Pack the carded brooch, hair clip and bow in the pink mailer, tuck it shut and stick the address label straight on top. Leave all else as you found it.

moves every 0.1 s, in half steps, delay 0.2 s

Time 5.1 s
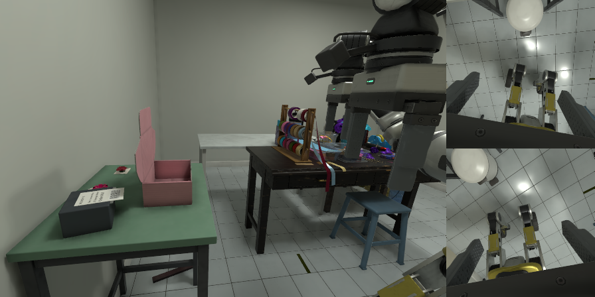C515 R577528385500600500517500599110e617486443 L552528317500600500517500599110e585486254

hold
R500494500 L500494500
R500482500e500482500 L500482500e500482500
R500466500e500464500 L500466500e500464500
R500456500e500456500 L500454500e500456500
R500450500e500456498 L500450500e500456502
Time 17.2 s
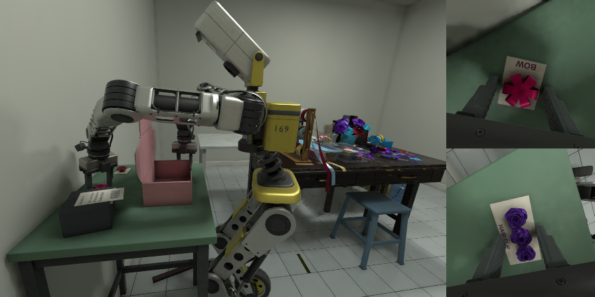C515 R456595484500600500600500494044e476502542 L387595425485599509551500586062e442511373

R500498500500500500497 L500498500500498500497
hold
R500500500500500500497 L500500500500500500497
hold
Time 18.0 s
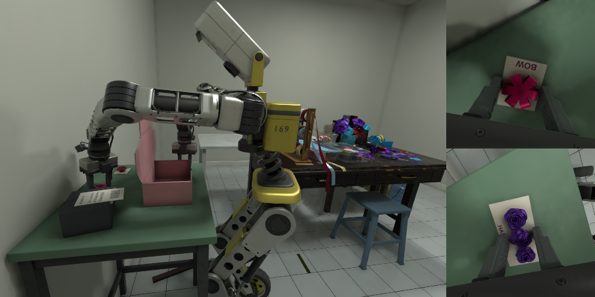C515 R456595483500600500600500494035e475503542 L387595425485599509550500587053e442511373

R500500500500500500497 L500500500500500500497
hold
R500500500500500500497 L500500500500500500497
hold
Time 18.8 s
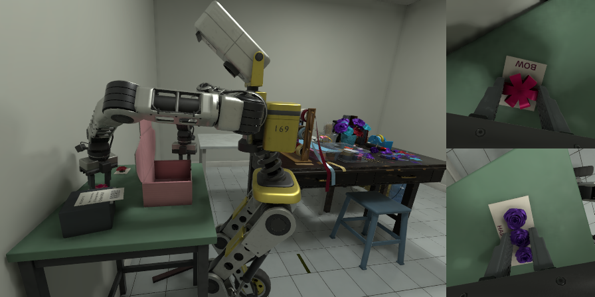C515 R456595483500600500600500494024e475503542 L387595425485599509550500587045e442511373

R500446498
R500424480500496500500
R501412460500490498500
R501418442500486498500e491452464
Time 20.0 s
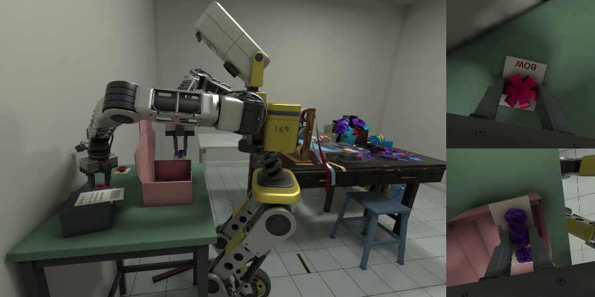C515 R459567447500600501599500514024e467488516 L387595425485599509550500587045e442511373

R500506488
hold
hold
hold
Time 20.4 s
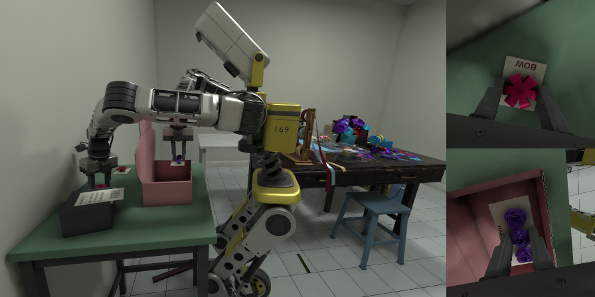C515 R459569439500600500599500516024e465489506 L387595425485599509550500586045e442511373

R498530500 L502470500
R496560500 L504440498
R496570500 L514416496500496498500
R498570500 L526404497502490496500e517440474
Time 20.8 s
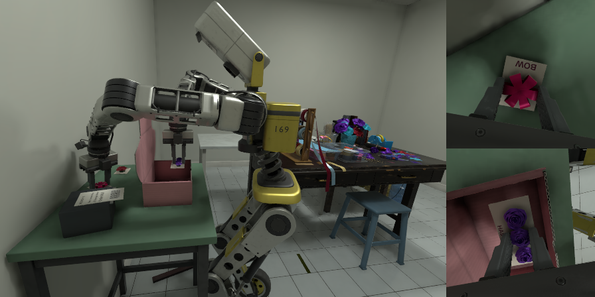C515 R458574439500600500599500516024e464490506 L387590425485598509550500587045e442510372

R500566500 L530398497502488496500e521438475
R500560500 L532398495502488496500e523442477
R500544500 L534398497502488496500
R500526500500500500516 L534398495502486496500
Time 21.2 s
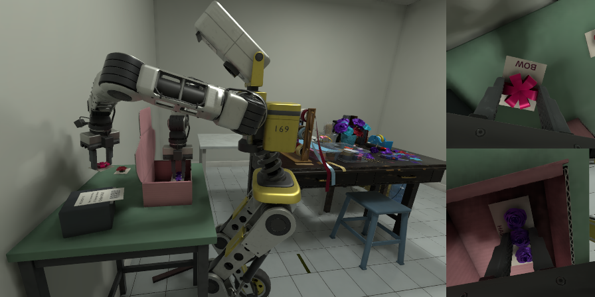C515 R458589439500600500599500516024e461499503 L393569424486599509544498590045e446498367

L536400497502486494500
L538402497502486494500
L542404499502486494500e528454491
R500492500 L548406499500484494500e532452493
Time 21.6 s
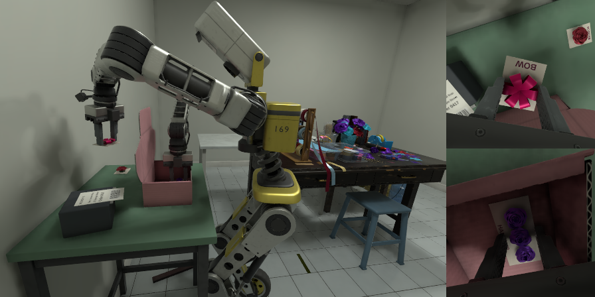C515 R458594439500600500599500516040e460503501 L401546423489599510534495594045e451487362

R500460500 L554410501500484494500e532456493
R500426504500498500500 L562414504500484494500e532460493
R496412516500494500500 L572422506498482494500e534460493
R491414530500488502503 L580432508498480494500e536460495
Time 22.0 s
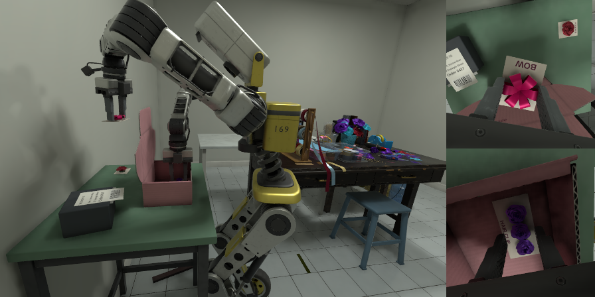C515 R458588439500600500599500517040e460500502 L412526423491599509522493597045e458477360

R485432558500478504500 L590446510498480494500e538464495
R478452583500470504507 L596460510496478494500e538468497
R472466595502466502500 L598488510494478494500e534474493
R470472597502464504504 L596520504494478494500e528480489
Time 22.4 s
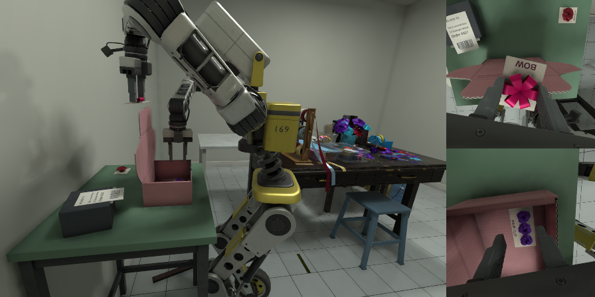C515 R455571449498600500596502529050e465491513 L431512425494600507507493600045e467468358

R464476591502462504500 L574556494496480494500e516496480
R454476583504462504500 L548584485498486496500e503510478
R442476573504464502500 L524600481498490498500e493520480
R432478562502464502500 L511604478498494498500e484524486
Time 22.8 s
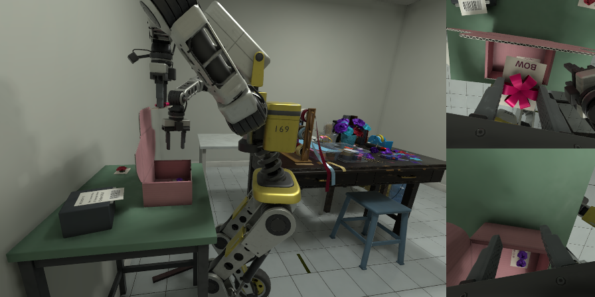C515 R448565470495600499584505555054e474490533 L449519425497600502491498600045e473464356

R421480552502464500500 L502604480498496500500e478526489
R409482540502462500503 L501604480498496500500e474526493
R403490522504462502500 L501604478500496500500e474528497
R404500506504464504500 L499604480e470532501
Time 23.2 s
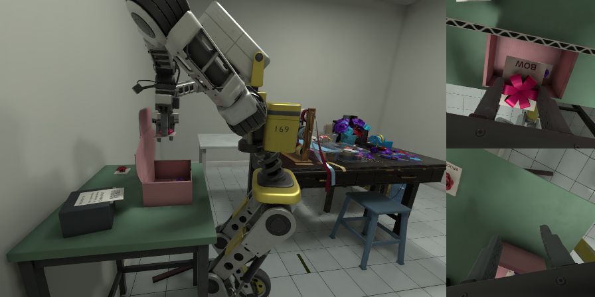C515 R431560483494600499566504575054e478492540 L452542421497600500486499599045e470469352

R406512490504464506500 L498598482498498500500e458552499
R411522476504462508500 L500586488498498500500e454570493
R415532462506464510500 L500552494e472548491
R419538452508464510500 Le492516496
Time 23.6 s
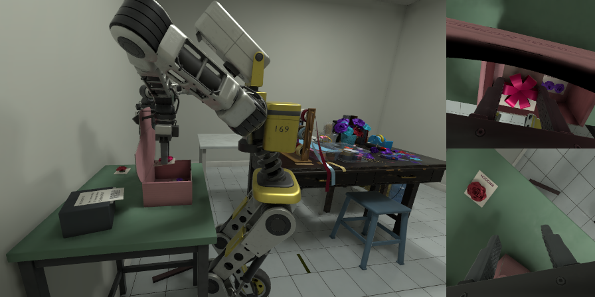C515 R410561483492600500542504591057e470497532 L452565416497600499484500599045e462477352

R427542446508466510500 L500498500500500502500
R437542448508470512500
R461526465504482508500
L500500500
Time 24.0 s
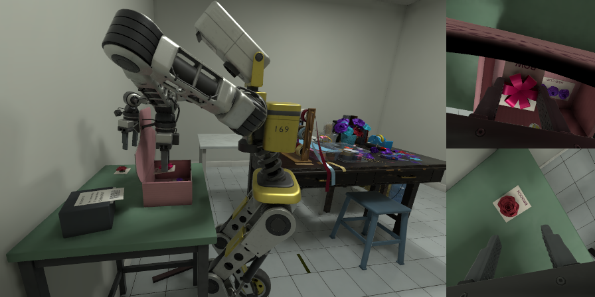C515 R394569473486599502517501598057e462505515 L452569416497600499483500599045e459484351

R498502496500498502500
hold
R500504498500498500500 L500506500
R492524500500486500500 L500530500
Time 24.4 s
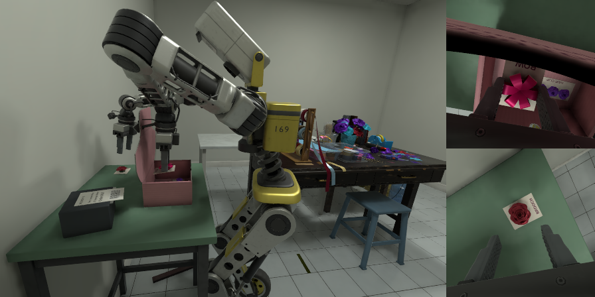C515 R390571471483599502512500599057e460508508 L452569416496600499483500599045e459484351

R484546502500472500500 L500556500e474544503
R482560504500466500500 L500570500e470554505
R482564504500468502500 L500570500e472558505
R488564502500480502500 L502566500e476560503
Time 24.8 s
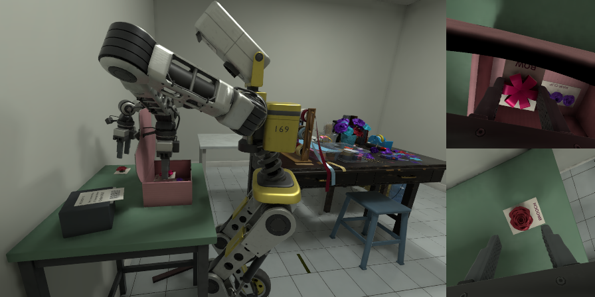C515 R388578471483599500497500600057e459512507 L452577416497600499483500599045e456488352

R492560500 L500560500
R494548500 L500544500
R496532500500500500497 L500526500500500500513e494526500
R496516500
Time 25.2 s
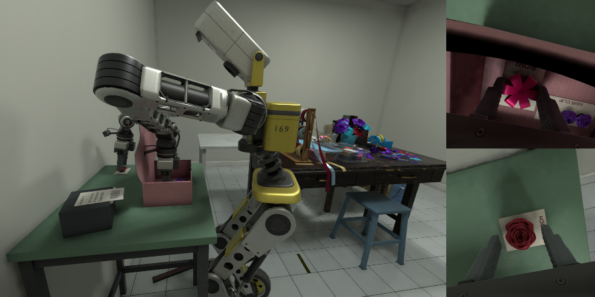C515 R386592471483598498485500599057e459521503 L452592416497600499483500599045e450500353

hold
R500500500500500500497
L500492500
R500500500500500500497 L500460500
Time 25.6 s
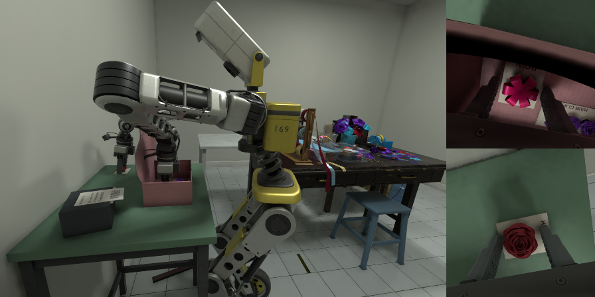C515 R385595471483598497485500599050e459524501 L452594416497600499483500599058e449504353

L500424500
R500498500500500500497 L502404496500496500500
L504398492502490498500
R500500500500500500497 L508398482502480496500e545456457
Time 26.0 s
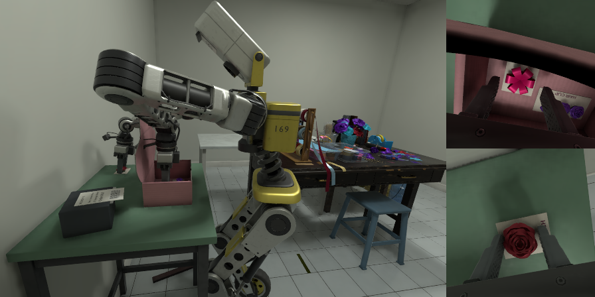C515 R385595471483598497485500599044e459524501 L452582416496600499483500599058e452499351

L513400470502472492500e553464451
R502500500500500500497 L511402464504466492500e557478445
L507404460506464494500e559488445
R500500500500500500497 L503404454506464494500e561496448
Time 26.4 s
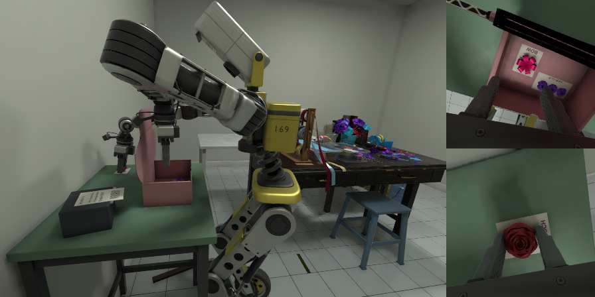C515 R385595471483598497485500599040e459525501 L454559411500600501467499594058e462490342

R500496500 L497406450506464496500e557504453
R500472500 L489410448506466498500e553508457
R504444502500500500497 L481412444508466500500
R524426515 L469418441508464500500
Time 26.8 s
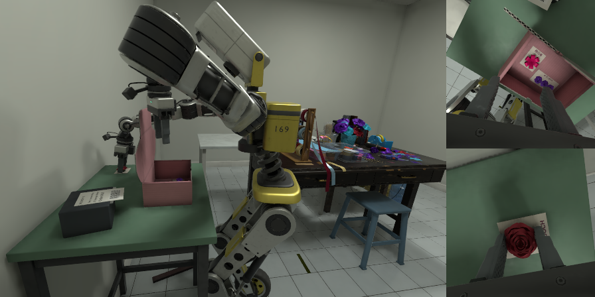C515 R385594471483599497485500599038e459524501 L454538401501600507442495582058e476489330

R541416527498500498500 L456428439508464498500
R551416535496500498497 L442438439508464498500
R561422536 L431446440510466498500
R573432532498500498500 L425456444508468498500
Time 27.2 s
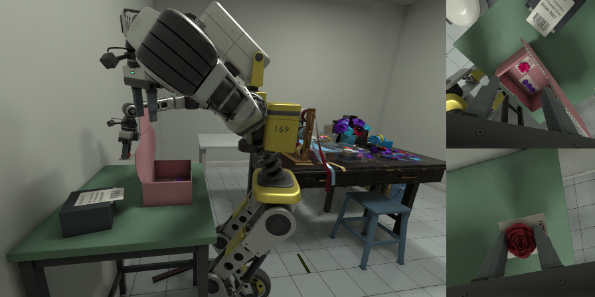C515 R391577475483599497485501599035e460513512 L447521387499599515423490563058e484492324

R581444528e544450571 L429468450506470498500e494486508
R591458522500500498497 L455484471504482498500
R600470515502500498500 L484496490500494500500
R604484505504500498500
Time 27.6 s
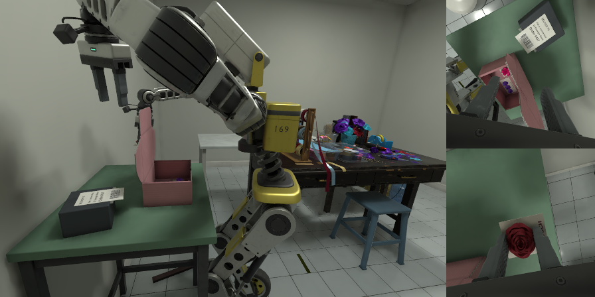C515 R408563482483598495485502599034e469501531 L432512376497598521410488543058e484492324

R604492495
R595498470502500500497 L498500500
R583502446502500500500e498478486
R562506422e475476455
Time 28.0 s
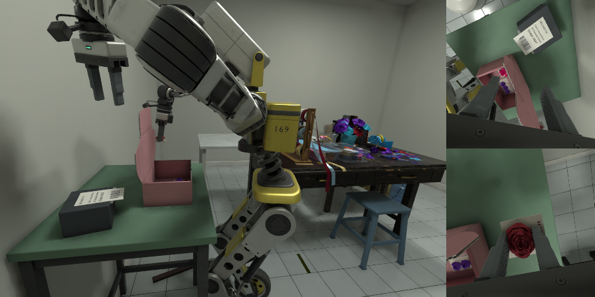C515 R430559482483599497485500599032e478495542 L431511375497598521410488542058e484491324

R538508405
R521510398
R511512396500498500497
R505514394498498500500
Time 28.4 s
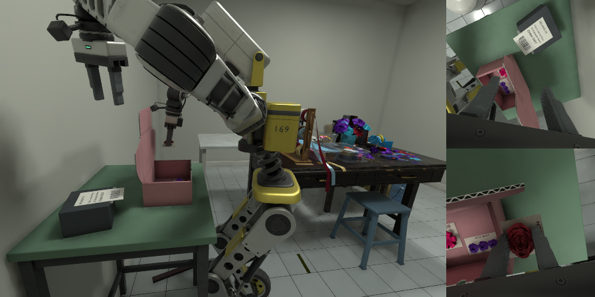C515 R442561464483599498485499599031e474491534 L431511375496598520410488542058e483491324

R503518398
R500530410e474510415
R500538426
R501526458
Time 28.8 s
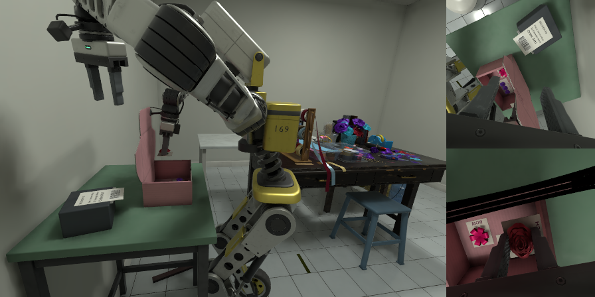C515 R443564441483599498484499599029e465492514 L431511375497598520410488542058e483491324

R500508488498498502500
hold
R500500502
R500504502
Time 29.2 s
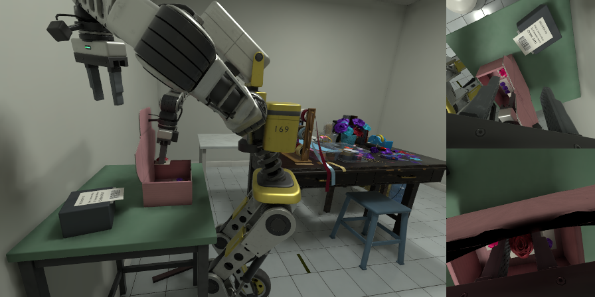C515 R444569433483598497483500599029e462495503 L431511375497598520410488542058e483491324

R498530502
R498558500
R498570500
R500570500
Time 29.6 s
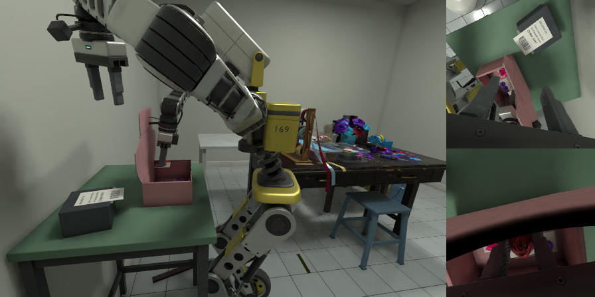C515 R443574434483598497483500599029e462496503 L431511375496598520410488542058e483491324

R500566500
R500560500
R500544500
R500526500500500500523
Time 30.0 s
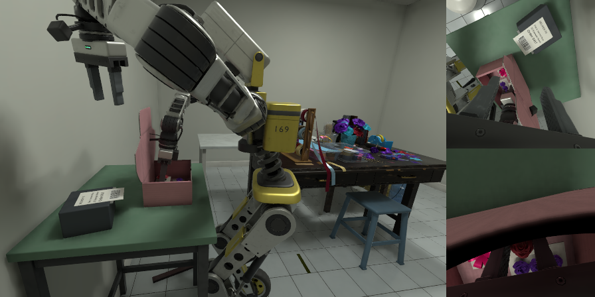C515 R443589434483598497483500599029e459504501 L431511375496598520410488542058e483491324

R500512500
hold
hold
R500492500
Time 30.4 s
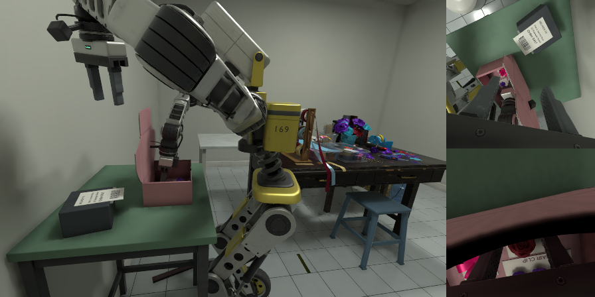C515 R443594433483598497483500599052e459509500 L431511375496598520410488542058e483491324

R500458500
R500422502
R504410512498506498500
R509414522496514496500
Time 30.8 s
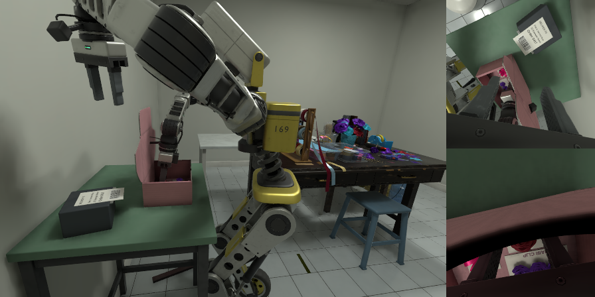C515 R443588433482598497483500599052e459506500 L431511375497598520410488542058e483491324

R517436536492524494500
R523462549490532490500e520472561
R525476555490534490500e522482565
R523480555490534490500e524490567
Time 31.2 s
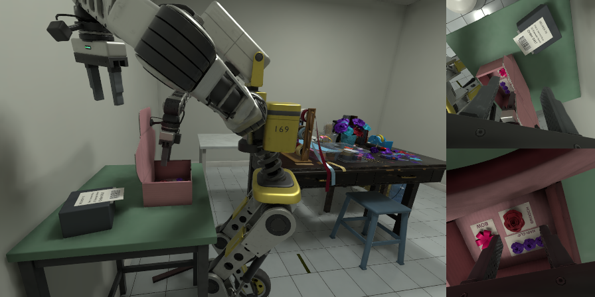C515 R446571440486599495497505600052e462497509 L431511375497598521410488542058e483491324

R519482554490534488500
R513480554490534488500
R505476554492534488500
R495472556492534488500
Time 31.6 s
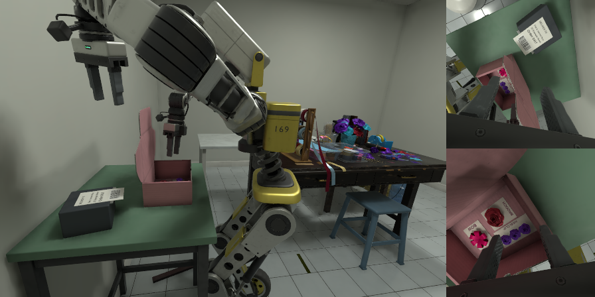C515 R450567452492599490524512596052e468494524 L431511375497598521410488542058e483491324

R485468556492534488500
R475464557492534488500
R463460557490534488500
R453458555490534486500
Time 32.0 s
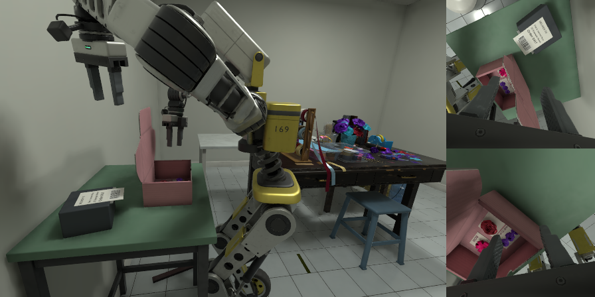C515 R448560465498599485550514586052e475494538 L431511375497598521410488542058e483491324

R449458551492532486500
R447458547492532488500e512494510
R447458545490534488500e508492504
R447460543490534488500
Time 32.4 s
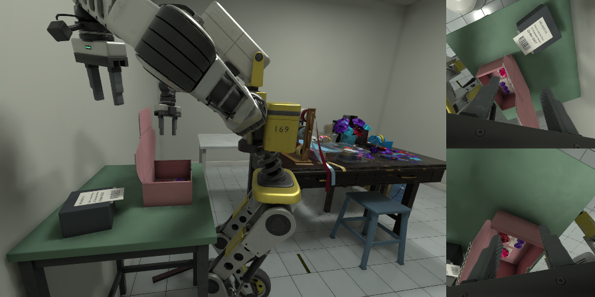C515 R438551476503597478571513569052e481495545 L431511375496598520410488542058e483491324

R445460539492534488500
R445460535492534488500
R445462535492534488500
R445462535492532486500
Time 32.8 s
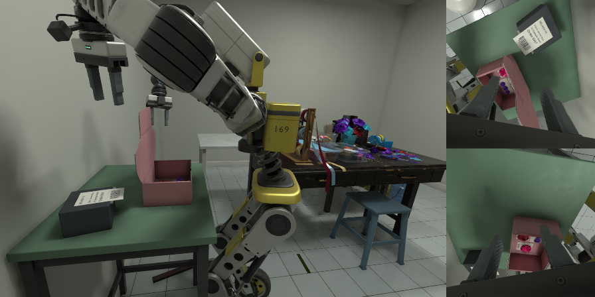C515 R426541486506595469588510546052e481494545 L431511375497598520410488542058e483491324

R445462531490532486500
R447466529492532488500
R468480519496520492500
hold
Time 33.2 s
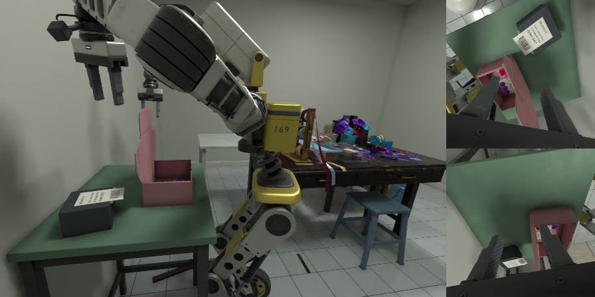C515 R413533493507592461597502522052e477494540 L431511375496598520410488542058e483491324

hold
R500500500500500502500
hold
B499500501
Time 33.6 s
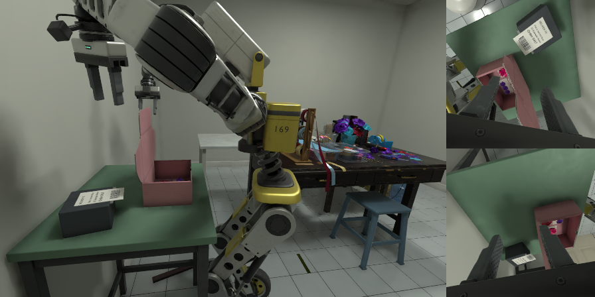C515 R411531494507591460599499517052e475493537 L431511375496598520410488542058e483491324

B491500506
B478500517
B463499529
R504496496 L506498496 B452498537
